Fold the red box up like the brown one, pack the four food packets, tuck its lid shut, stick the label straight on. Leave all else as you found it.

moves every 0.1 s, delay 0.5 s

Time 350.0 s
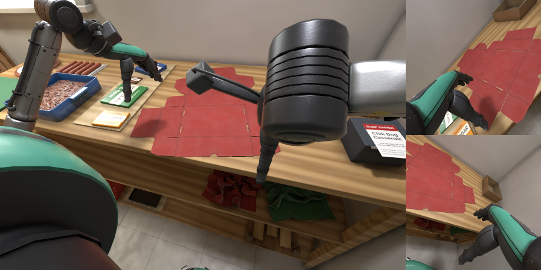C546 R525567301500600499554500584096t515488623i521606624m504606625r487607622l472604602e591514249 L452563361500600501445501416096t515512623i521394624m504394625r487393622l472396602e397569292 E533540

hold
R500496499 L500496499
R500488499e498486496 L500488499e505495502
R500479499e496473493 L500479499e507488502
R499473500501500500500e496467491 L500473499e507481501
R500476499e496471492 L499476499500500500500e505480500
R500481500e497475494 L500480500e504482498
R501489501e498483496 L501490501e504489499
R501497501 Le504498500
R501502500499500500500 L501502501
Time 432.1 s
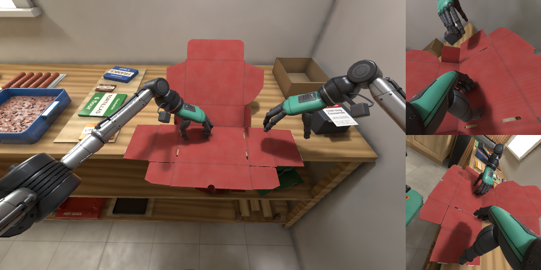C547 R561600346500600500404500529096t515488623i522606624m504606625r488607621l472604603e606568265 L491618360500600497401500483053t515487624i521419626m504418626r488418622l473416609e425576289 E503543

R493529450509501528500 L499504498m499500500
R493530451509501528500 L499505499m500499499
R493530451509501528500 Lm500499499
R493531450509502528500 L499506499
R491533451509502528500 Lm499499500
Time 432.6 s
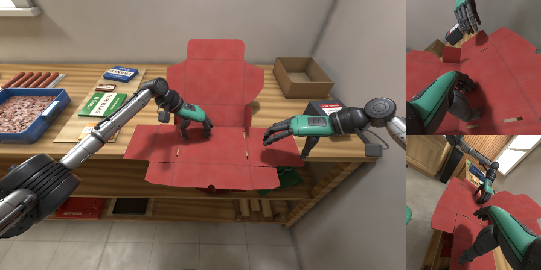C547 R557609330468594511410466528096t515488623i522606624m504606625r488607621l472604603e613574240 L491618360501600498401501483052t515487624i521419626m505420627r488418622l473416609e424576288 E503543

R488535455508501527500 L498506499
R483540465507501522500
R478543476505500516500 L498507500
R471544489503500510500
R467541502 L498508500i501500500
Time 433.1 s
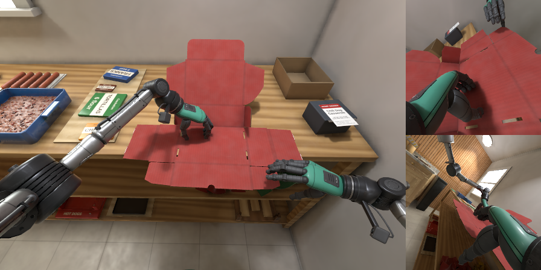C547 R553623306430566526438425522096t515488623i522606624m504606625r488607621l472604603e601588213 L491618360501600498401501483053t515487624i521419626m505419625r488418622l473416609e425576288 E503543

R466531510e481513521 L498509500m500500501
R468520515e486509519
R469510517e488507515 L498510499
R470504518 L498511499
R471500518 Li500499500
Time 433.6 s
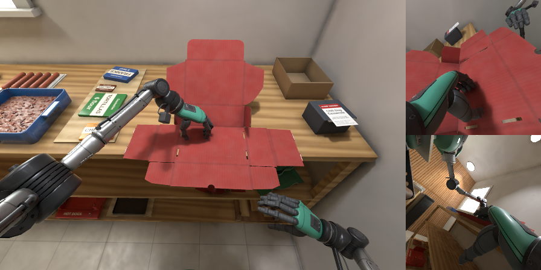C547 R543640296416544532459410515096t515488623i522606624m504606625r488607621l472604603e586597211 L491619360501600498401501483053t515487624i521419626m504419625r488418622l473416609e425576289 E503543

R473499517 L498512499t501500501m499499502
R482499512500500500500
hold
hold
Lm499498501
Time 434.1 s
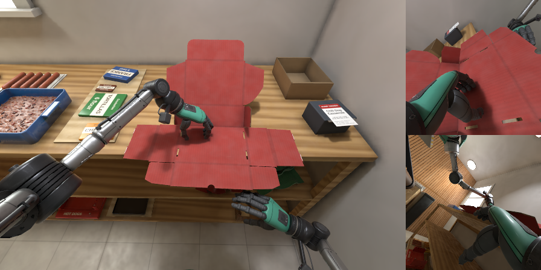C547 R525648304416544532459410516096t515488623i522606624m504606625r488607621l472604603e576603221 L491619360501600498401501483053t515487624i521420625m504419625r488418622l473416609e425576289 E503543

hold
R498491500499500499500 Lm499497501
R496476496498500497500 Lt501499500
R495463496495500495500
R495458500492500492500e525488479
R496458508490500490500e531486491 Lm500497502
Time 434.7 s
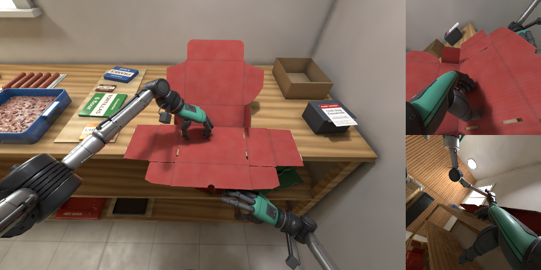C547 R520647307416544532459410515096t515488623i522606624m504606625r488607621l472604603e574604223 L491619360501600498401501483053t515488625i521419625m504420625r488418622l473416609e425576289 E503543

R497460515490500487500r499502500e535484503 Lt502499500
R499464521489500485500e537483516
R499469525488501485500r499503499e537481528 Lm500496502
R501476527489501484500l498503498e534480535
R502482527491502483500r500500499
